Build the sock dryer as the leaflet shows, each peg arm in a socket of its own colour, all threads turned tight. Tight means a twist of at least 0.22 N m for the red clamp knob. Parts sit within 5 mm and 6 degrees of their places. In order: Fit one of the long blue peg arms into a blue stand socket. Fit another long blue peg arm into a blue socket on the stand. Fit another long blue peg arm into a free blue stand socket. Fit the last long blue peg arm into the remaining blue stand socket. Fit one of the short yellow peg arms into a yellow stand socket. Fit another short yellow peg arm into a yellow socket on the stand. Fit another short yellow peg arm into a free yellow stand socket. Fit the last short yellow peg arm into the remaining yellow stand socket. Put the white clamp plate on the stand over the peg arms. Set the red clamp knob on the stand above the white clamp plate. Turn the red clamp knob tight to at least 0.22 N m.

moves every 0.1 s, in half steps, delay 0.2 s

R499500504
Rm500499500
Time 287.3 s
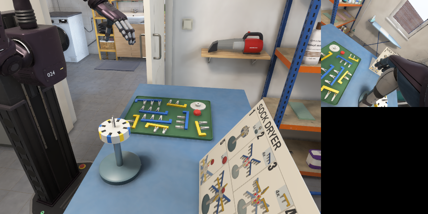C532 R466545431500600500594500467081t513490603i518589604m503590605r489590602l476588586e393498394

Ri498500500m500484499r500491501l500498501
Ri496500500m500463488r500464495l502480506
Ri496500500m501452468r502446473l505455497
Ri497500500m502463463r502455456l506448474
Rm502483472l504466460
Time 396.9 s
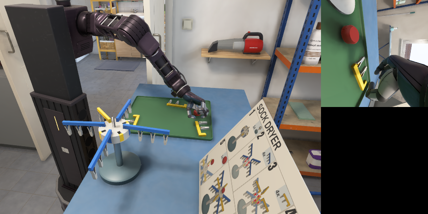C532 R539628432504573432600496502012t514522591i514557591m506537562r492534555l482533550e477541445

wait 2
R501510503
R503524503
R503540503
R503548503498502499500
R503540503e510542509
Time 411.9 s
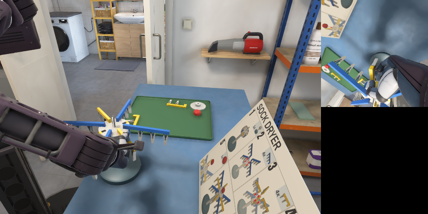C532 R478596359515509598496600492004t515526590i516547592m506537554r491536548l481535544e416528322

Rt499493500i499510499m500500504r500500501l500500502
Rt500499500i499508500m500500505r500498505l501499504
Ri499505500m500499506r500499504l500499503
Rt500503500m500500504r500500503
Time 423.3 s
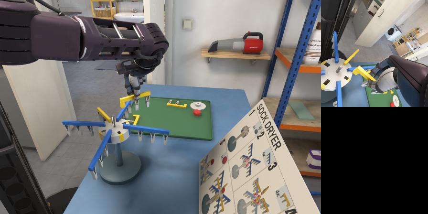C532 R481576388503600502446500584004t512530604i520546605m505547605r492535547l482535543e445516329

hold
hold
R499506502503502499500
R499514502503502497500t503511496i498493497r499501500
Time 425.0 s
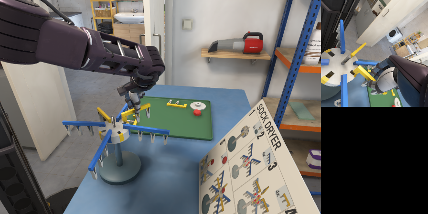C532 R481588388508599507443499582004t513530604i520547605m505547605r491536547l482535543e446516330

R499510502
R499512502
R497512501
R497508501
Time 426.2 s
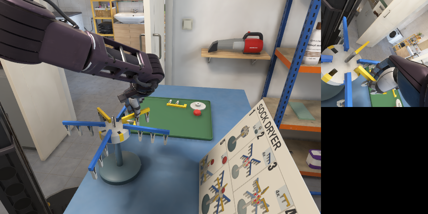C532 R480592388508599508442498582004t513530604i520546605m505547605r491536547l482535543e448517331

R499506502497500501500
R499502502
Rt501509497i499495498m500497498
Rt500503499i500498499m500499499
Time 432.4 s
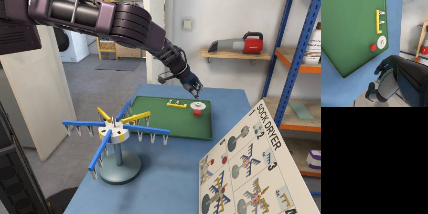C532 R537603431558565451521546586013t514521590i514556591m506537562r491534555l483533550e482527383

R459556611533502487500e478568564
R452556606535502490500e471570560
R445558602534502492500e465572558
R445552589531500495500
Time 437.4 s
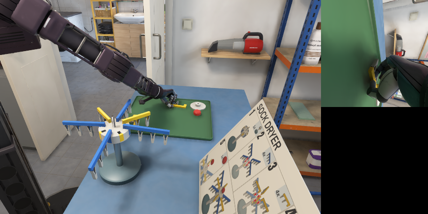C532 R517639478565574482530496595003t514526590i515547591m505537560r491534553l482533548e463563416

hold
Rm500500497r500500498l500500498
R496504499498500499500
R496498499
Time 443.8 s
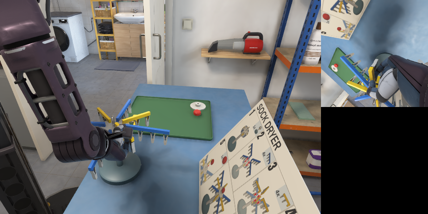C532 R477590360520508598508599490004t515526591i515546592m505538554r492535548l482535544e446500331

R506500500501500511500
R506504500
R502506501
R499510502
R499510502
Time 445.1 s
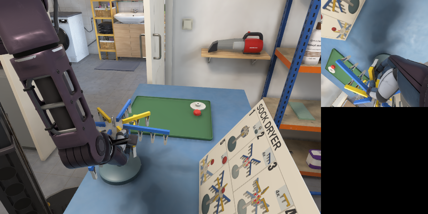C532 R478593359519508598503600491004t515526590i515546592m505538555r492536549l482535544e448503332

R499510502
R499510502
R500506500
R499502502499500502500
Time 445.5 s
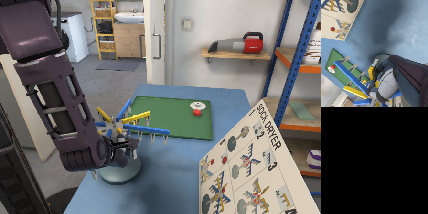C532 R478595359519507598503600492004t515526590i515546592m505538555r492536549l482535544e449505332

R499500502t499502499i501496498
Rt500501500i500499500
Rt500499500i500501500
Rt500496500i499503500
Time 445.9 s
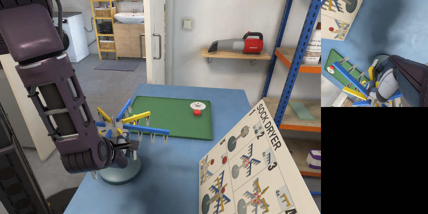C532 R478595359519508598502600492004t515526591i516546592m505538555r492536549l482535544e449506332

Rt500494501i499505499
Rt500493501i499511499m500500502r500499502l500499502
Rt500499500i499508499m500499505r500499504
Rt500502499m500499506
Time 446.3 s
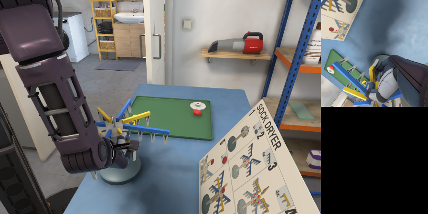C532 R478595359519508598502600492011t514521591i515551592m505538555r492535549l482535544e449506332

Rm500499505r500500503l500500501
Rm500500503l500500501
Ri500499500r500500502l500500501
Rm500500501l500500501
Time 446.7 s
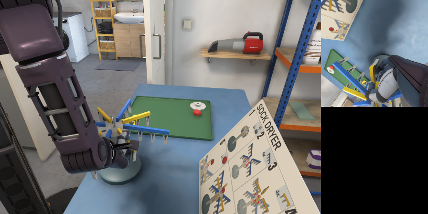C532 R478595359519508598502600492013t514522590i514557591m505537561r492535553l482534547e449505332

Rl500500501
Rr500499501l501499503
R500500500r500499501
R497500495
R496494486
R494486479
R494468473
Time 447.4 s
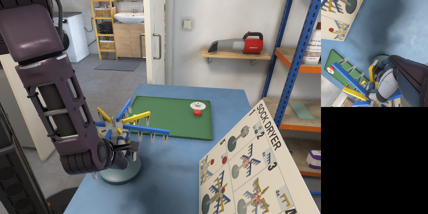C532 R478595358519508598502600492012t514522590i514557591m505536562r492534555l482533550e449506332

R493448475
R494428479e478444497
R495418488e479436502
R497426497e487442508
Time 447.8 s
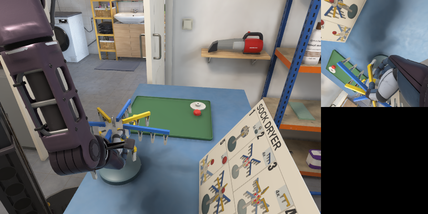C532 R477588353519508598502600492012t514522590i514557591m505536562r492534555l482533550e447501332

R499446502
R501468503
hold
hold
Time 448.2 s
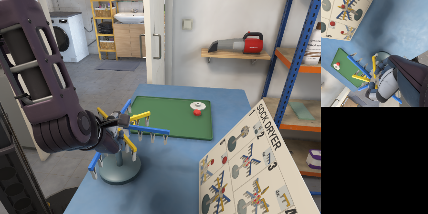C532 R477575351519508598502600491012t514522590i514557591m505536562r492534555l482533550e444489333

hold
hold
B501502499
B504507495
B509514490
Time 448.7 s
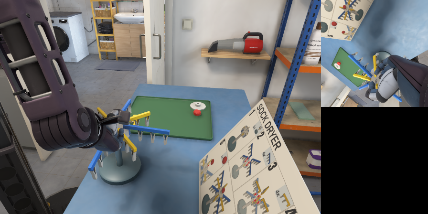C532 R477574351519508598502600492012t514522590i514557591m505536562r492534555l482533550e444488333

R500496508 B514522484
R501496511500500500500 B518530479
B522537474
B527542470
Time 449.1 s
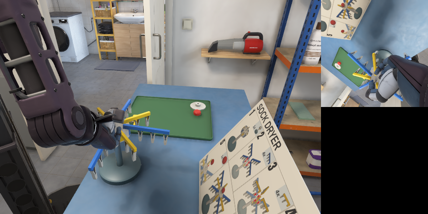C532 R474574354522507597502600492012t514522590i514557591m505536562r492534555l482533550e441488338

B530547467
B533552464
B535555461
B537557458
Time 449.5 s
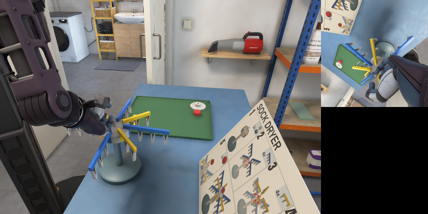C532 R467574366530507595501600492012t514522590i514557591m505536562r492534555l482533550e432488352

B538559457
B539560457
B539559458
B537557459
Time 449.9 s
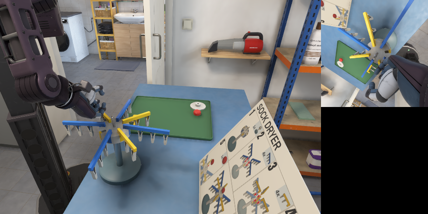C532 R459574384541507591500600492012t514522590i514557591m505536562r492534555l482533550e423488374

B536556460
B533552463
B530547466
B526542470
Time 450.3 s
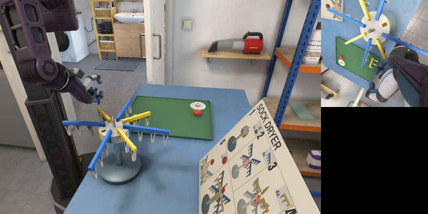C532 R454574403552507585499600492012t514522590i514557591m505536562r492534555l482533550e416488397

B523537474
B519530479
B514523484
B509515489
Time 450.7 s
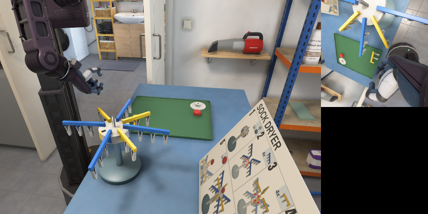C532 R451574417560507580499600492012t514522590i514557591m505536562r492534555l482533550e413488415

B504507495
hold
hold
hold
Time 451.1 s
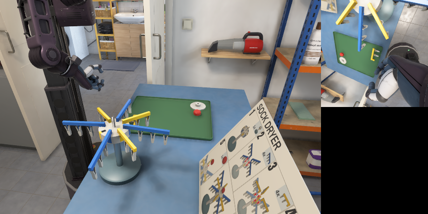C532 R450574423563507578498600492012t514522590i514557591m505536562r492534555l482533550e413488422

hold
hold
hold
hold
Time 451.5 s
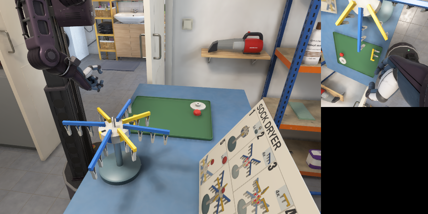C532 R450574422563507578498600492012t514522590i514557591m505536562r492534555l482533550e412488422

R501500503504508499500
R505500506513520500500
R507500511525538500500
R510502514538556499500
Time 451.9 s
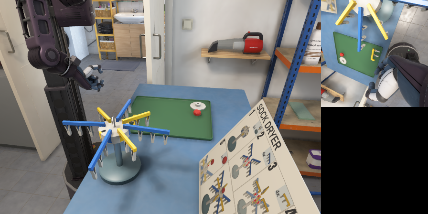C532 R450574422564506577498600493012t514522590i514557591m505536562r492534555l482533550e412488422

R511504518551568499500
R514504521557570499500
R516506524563572501500
R517508526568572503500
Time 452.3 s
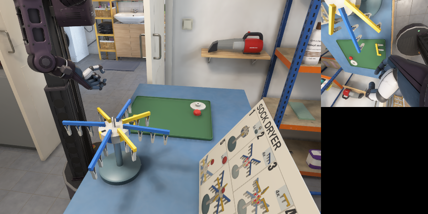C532 R453574424586491550500598518012t514522590i514557591m505536562r492534555l482533550e411491421

R517514526568568503500
R519518525568564505500
R521524521568560505500
R521530521570558503500
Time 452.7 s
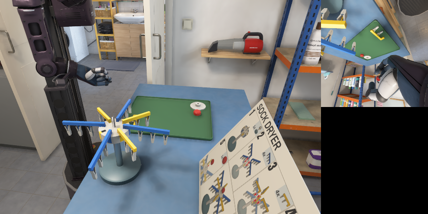C532 R456575426598481496518581556012t514522590i514557591m505536562r492534555l482533550e410496419

R521536521570558503500
R522542522572560504500
R523548520572560506500
R524554518572558506500
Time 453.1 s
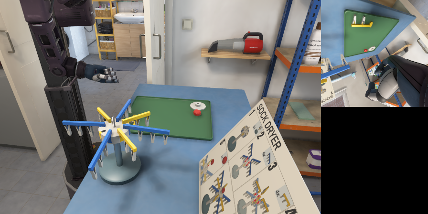C532 R460582428587498451544549575012t514522590i514557591m505536562r492534555l482533550e413504418

R524560516572558504500
R525566514574558504500
R527572515575560507500
R529578515575562509500
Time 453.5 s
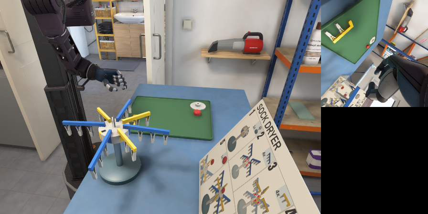C532 R463594431561532427573514567012t514522590i514557591m505536562r492533555l482533550e418514418

R528582517572564510500
R527584515570564510500
R526580512564560510500
R524576512558554510500
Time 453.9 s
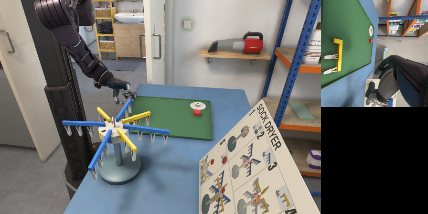C532 R468611434527572436595492531012t514522590i514557591m505536562r492533555l482533550e425523420

R516556509543540509500e528518511
R511534506527524507500
R505514504511512504500
hold
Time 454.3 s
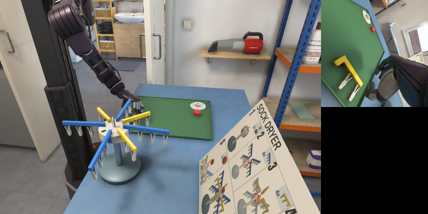C532 R471627436502593464599495492012t514522590i514557591m505536562r492533555l482533550e431529422

R499500502500500500500
hold
hold
R499504502
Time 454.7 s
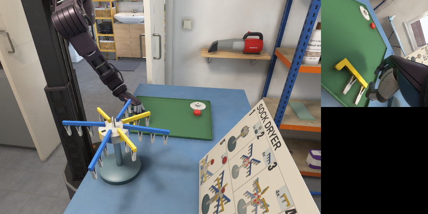C532 R472629437499595469599497486012t514522590i514557591m505536562r492533555l482533550e432530423

R499512504
R501526504
R501536504
R501538504
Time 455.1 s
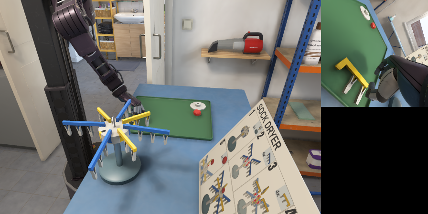C532 R472630437499595469599497486012t514522590i514557591m505536562r492533555l482533550e433531423

R501536504
R501528504
R499520504
R499510502
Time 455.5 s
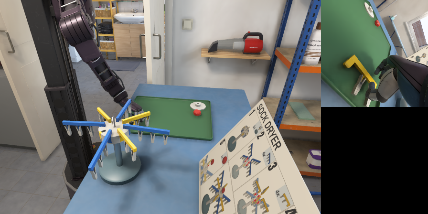C532 R472637437499595469599497486012t514522590i514557591m505536562r492533555l482533550e435536426

hold
hold
Rt501504501i501496501
hold
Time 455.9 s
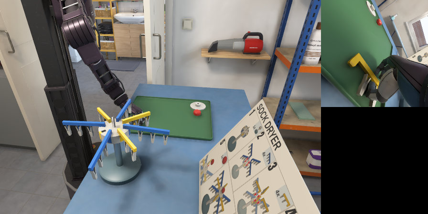C532 R472640438499595469599496486012t514522590i514557591m505536562r492533555l482533550e436538427

Ri501496501
Rt500503500i500495500
Ri500495500
hold
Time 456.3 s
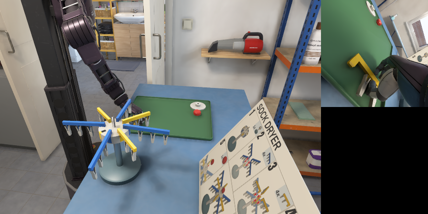C532 R472639438499595469599496486007t514526590i515553591m505536562r492533555l482533550e436538427

Rt500496501i500496501
Rt500499500i500499500
R497502501t501503498i501497498m500500498r500501498l500500498
Rt501508497i501495497m500500497r500500497
R497502501
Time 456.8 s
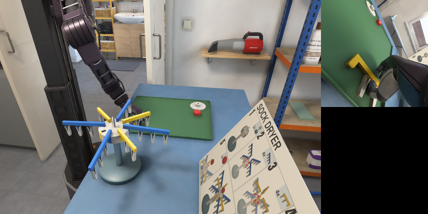C532 R472639438499595469599496486004t514526590i515549591m505536562r492534555l482533550e436538427

Rm500500497r500500498l501500498
R499502502i501494498m500500497r500500498
Rt501507498i501493498r500500498l501500498
Rm500500497r500500498l500500498
Rt501508497r500500498l500500498
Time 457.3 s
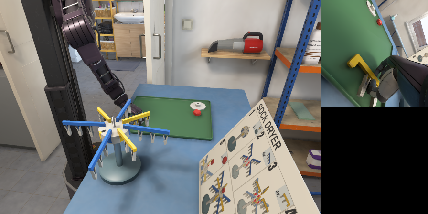C532 R472640438499595469599496486003t514528589i515549590m505537558r492534552l483533547e436538427

R499500502
R497494501i501493497m500500498r499500498l500501498
R498480499501504503500
R501458498501510503500t501506498m500501498r500501498
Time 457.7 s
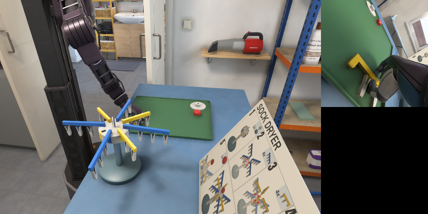C532 R472639438499595469599496486002t514528590i515549591m505537555r492534550l483533545e436538427

R499442496503522503500t501504498i501496498r500501499l500501499
R499440491505538506500t501503499i501497499m500501500
R496450486505558510500i501497498r500502500l500501500
R495466484505576512500t501504498i501496498
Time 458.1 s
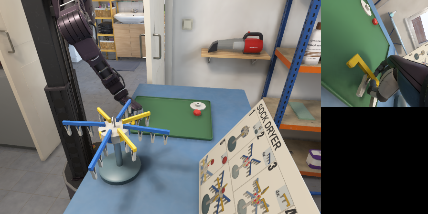C532 R472633437495595470598498479003t514528590i515548591m505537553r492534548l482534544e434533424

R495478484503586511500t501505498i501495498
R493486487501592511500t501506497i501494497r499501499
R495492490500592508500t501507497m500500499l500500499
R495496494496590507500t501508497i501493496e538516518
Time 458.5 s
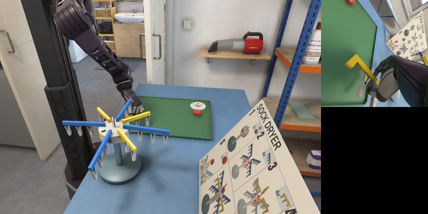C532 R470625434477595481577506436003t515528590i516548591m505538553r492536548l482535543e434529424

R497502501492588504500e557508526
R501504504491590503500t501509497i501492496e569498532
R504508508489592503500t501509496e572498537
R508512513487596502500e566508542
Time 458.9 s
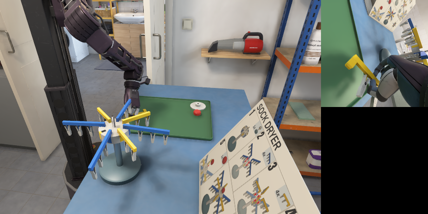C532 R469624433466594498525507403003t515528590i516548591m505538553r491536547l482535543e442532427

R510522516487590502500e556518543
R509532518489576501500e551524545
R508540515492554500500e542528545
R505546510494532498500e533532542
